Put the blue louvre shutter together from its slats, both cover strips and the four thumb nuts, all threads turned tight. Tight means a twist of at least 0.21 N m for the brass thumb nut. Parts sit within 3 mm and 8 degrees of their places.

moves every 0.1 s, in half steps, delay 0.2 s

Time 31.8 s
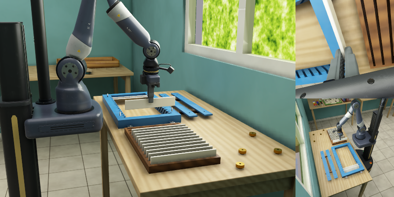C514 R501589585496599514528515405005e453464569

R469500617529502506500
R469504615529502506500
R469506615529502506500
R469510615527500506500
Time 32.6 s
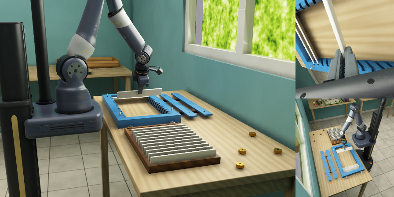C514 R488591635488586550524552418005e457467583

R472526606525500506500
R475528596520502504500
R478530582514502503500
R485530561508500501500
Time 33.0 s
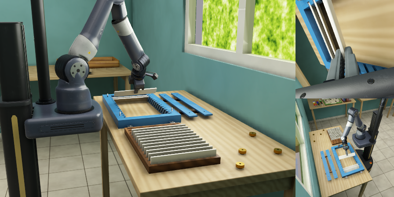C514 R481596658485574565521567429005e463474596

R491528541
R495518518
R498506504
R500500498
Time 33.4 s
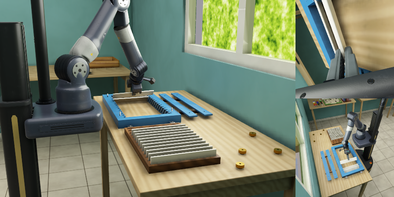C514 R478602670484571569520570432005e466481607

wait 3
R500498496
hold
R500498496
hold
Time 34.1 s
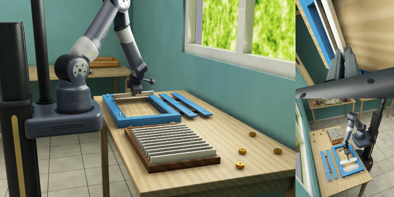C514 R478602670484571569520570432005e466482608

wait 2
R496508506
R493516515
R493514515
R493510509
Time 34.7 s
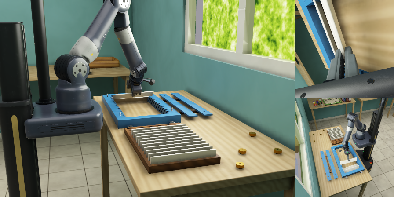C514 R478603671484571569520570432005e466482608

R494508506
R497512510500500502500
R496520520500496504500
R494528527498494506500
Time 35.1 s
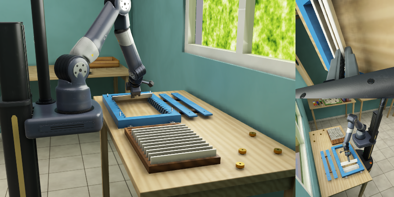C514 R477606674484571569520570432005e467485612

R492530529
R492526527
R493516517
hold
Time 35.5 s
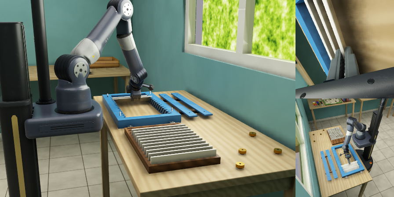C514 R476611679480571568519571432005e469490617

hold
hold
R500498498500500500510
R500498498500500500509
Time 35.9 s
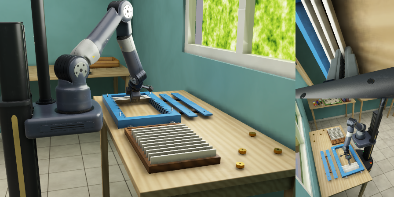C514 R475613682480571568519571432005e469492619

hold
hold
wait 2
R505482482
R511464461500500500504
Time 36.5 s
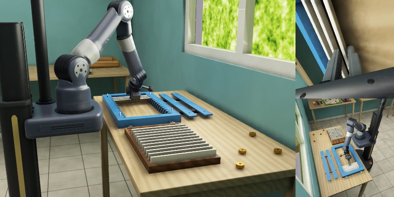C514 R475613682480571568519570432014e469492619

R515456439498500498500
R520456422494500498500
R525460406486500497500
R528468396480500496500
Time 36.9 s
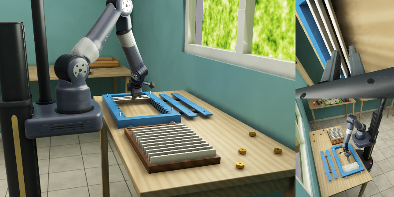C514 R478606672481572567520569431018e468487613

R528476392479500494500
R528480390477500494500
R529484387477498494500
R530486389477498494500
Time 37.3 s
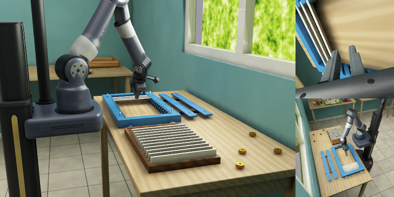C514 R483600653483580558522561423018e466477598

R529488387477500494500
R529488387477500494500
R531490385477500494500
R531492385475500492500
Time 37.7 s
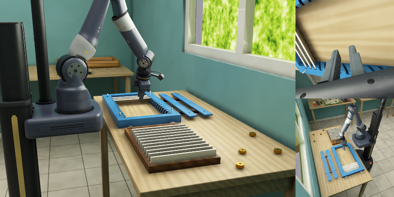C514 R490597629487588545525547415018e463470585

R529492385475500494500
R529492385477500494500
R531494385477498494500
R531496387477498494500
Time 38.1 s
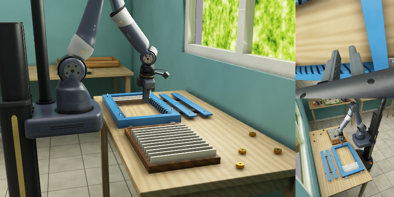C514 R497595602492596528526529408018e459467576

R531496385475500494500
R531496385475500494500
R530498391477500494500
R528498398479500494500
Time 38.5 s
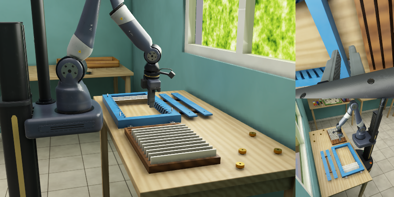C514 R503594578496599512528513405018e458466568

R523500412486500495500
R519502432
R511502461
R503500486
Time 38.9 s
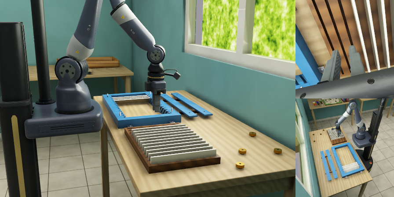C514 R508594560500600501528501404018e459466562

hold
hold
hold
hold
R500500502
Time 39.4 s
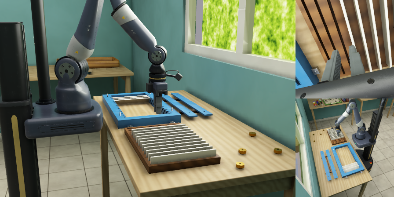C514 R510594555500600500528500404018e460467560

hold
R500500502
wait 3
R501520488
R504540476
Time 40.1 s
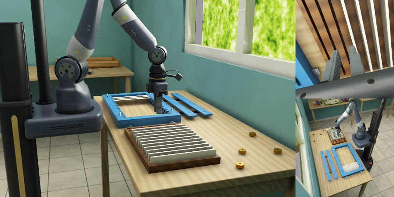C514 R510594555500600500528500404018e461467561

R506552475
R505554482
R501552492
R500546496
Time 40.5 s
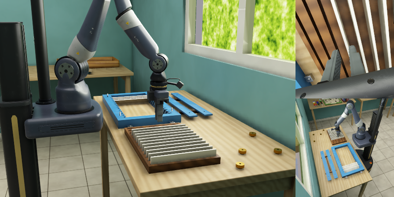C514 R511603551500600500528500404018e467471558

R500530500
R498514500
R498504500
hold
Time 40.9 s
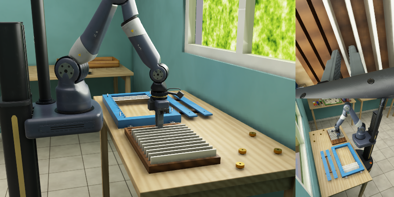C514 R511611550500600500528500404018e475476556

hold
R500498500500500500482
hold
hold
hold
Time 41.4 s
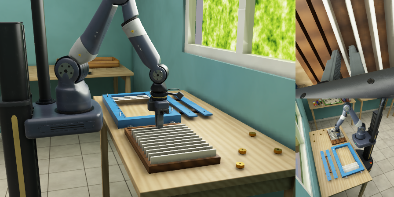C514 R511611550500600500528500404014e476476556

hold
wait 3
R498492500
R498482500
R498466500
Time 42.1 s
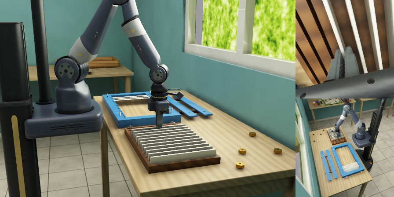C514 R511611550500600500528500404005e476476556

R498452502
R495440516
R489434535
R481438566506500502500
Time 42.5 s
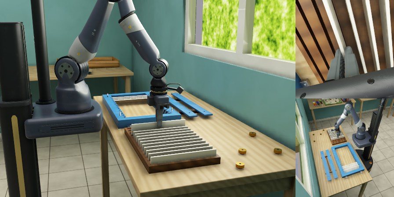C514 R511606550500600500528500404005e470472557

R475452590514500503500
R472468604520500504500
R470478611525500506500
R469486615527500506500
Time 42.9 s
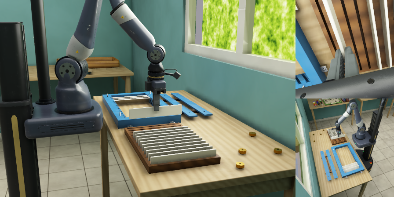C514 R507592564499600504528504404005e458466563

R467492615529500506500
R469498615529502506500
R471502615527502508500
R469504615527500508500
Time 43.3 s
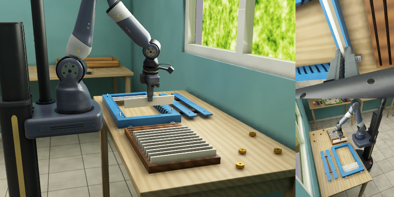C514 R501589588495597522527523407005e453464569

R469506613529500506500
R471510613529502506500
R471512613527502506500
R471514613527500506500
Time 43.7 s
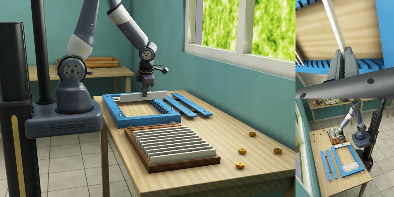C514 R494589613490591540525541413005e455465575

R470516611527500506500
R472522610529502506500
R474526606526502504500
R475530596520502504500
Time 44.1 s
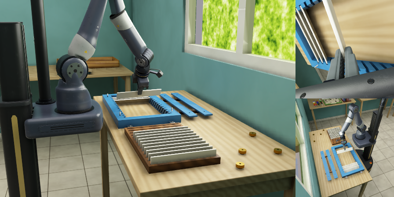C514 R487592637486581557522558422005e461470585

R478530580514502503500
R485530559
R489528541
R496516520
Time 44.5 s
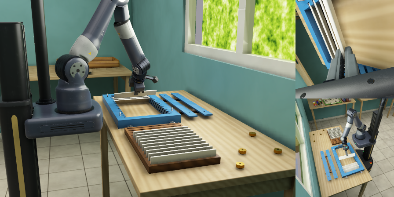C514 R482597656484572567520569430005e467477599

hold
hold
hold
hold
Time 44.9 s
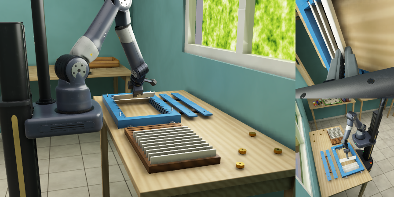C514 R481602664485571569519570432005e468481604

hold
R500498496
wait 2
R500498498
hold
R500500500
R496508506500498500500
R495516514
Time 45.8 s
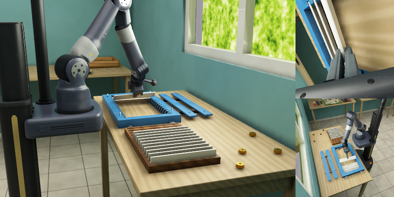C514 R481602663485571569519570432005e468481604

R493514515
R493510509
R492508507502498502500
R495512510
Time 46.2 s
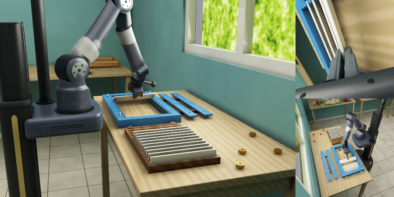C514 R480604666484571569520570432005e469483606

R495520518498496504500
R494528527498496506500
R492530531498496504500
R492528527
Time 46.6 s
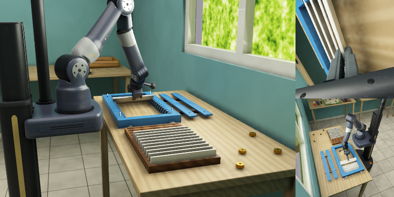C514 R479607668483570569520571432005e470486610

R495516514
R498504504
hold
hold
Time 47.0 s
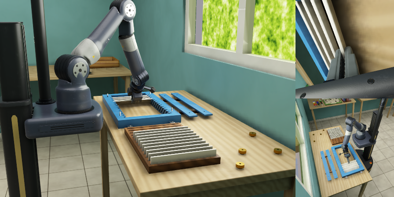C514 R478613674479571567520570432005e472491615

R500498498500500500510
R500498498500500500509
hold
hold
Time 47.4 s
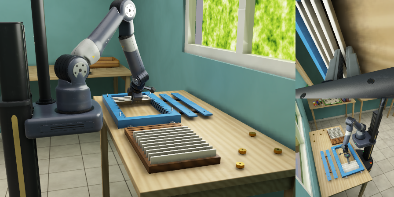C514 R478613675479571567520570432013e472492616

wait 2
R503482482
R509464461500500500504
R517454438498500498500
R522454422494500496500
R523460406488500497500
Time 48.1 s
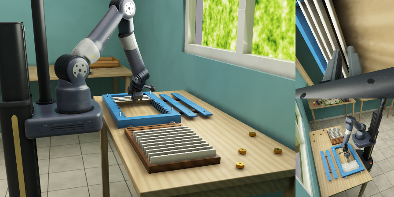C514 R479610671479571567520570432016e471488612

R526468396482500495500
R528476392477500494500
R528480392477500494500
R530484389477500494500
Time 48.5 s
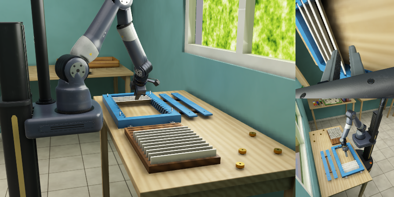C514 R484602652482577561521564426018e469478597

R529486387477500494500
R529488387477500494500
R529490387477500494500
R529490385477500494500
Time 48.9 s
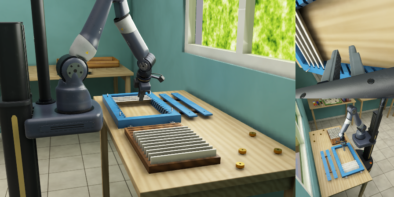C514 R490598628486586548524550417018e465471584

R529492385477500494500
R529492387475498494500
R530492389475498494500
R529494387477500494500
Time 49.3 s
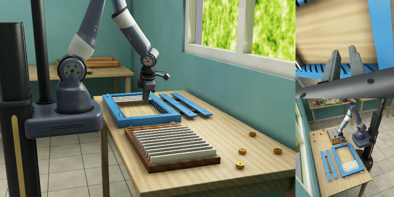C514 R497596604490593534526536410018e461468574

R529496385477500492500
R529496387477500492500
R529496387477500494500
R530496389477500494500
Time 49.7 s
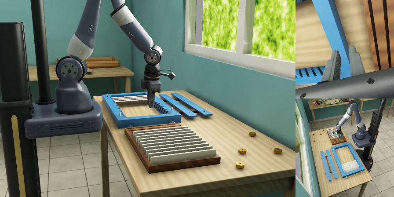C514 R503594580494598518528519406018e459466567

R528498398479500494500
R525500412486500497500
R519502430492500499500
R511502463
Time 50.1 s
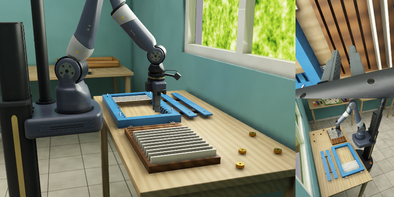C514 R509594558499600504529504404018e460467561

R503500488
hold
hold
hold
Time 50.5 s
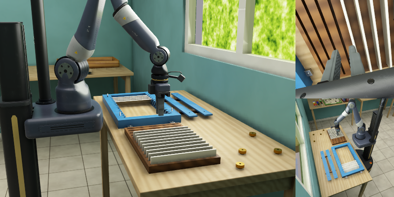C514 R512594548500600500529501404018e462468558

hold
R500498502
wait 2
R498500500
hold
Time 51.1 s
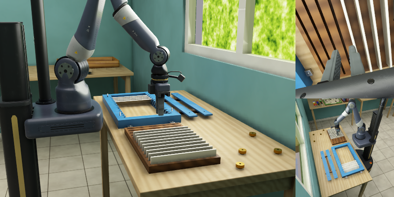C514 R512594548500600500529500404018e462468558

hold
R503520488
R506542475
R506554475
R503556484
R501552492
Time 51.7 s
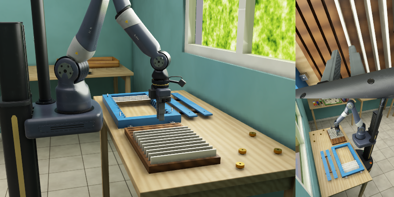C514 R513600545500600500529500404018e466470556

R500546496
R498530500
R498514500
hold
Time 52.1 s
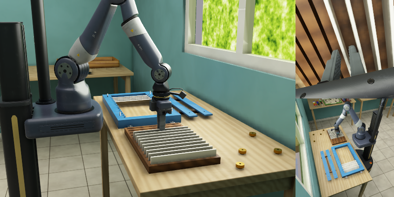C514 R513611544499600500529500404018e475476553

R500500500
R500500500500500500482
hold
hold
hold
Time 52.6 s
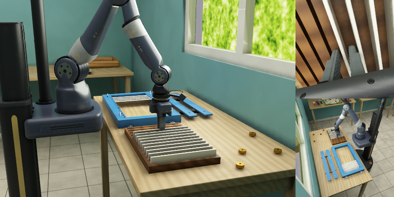C514 R513612544500600500529500404018e476477552

hold
hold
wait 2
R498490500
R498480500
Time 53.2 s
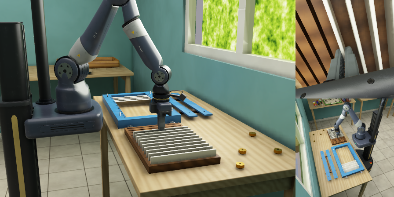C514 R513612544500600500529500404005e476477552

R498466500
R498454502
R495440516
R489432537502500500500
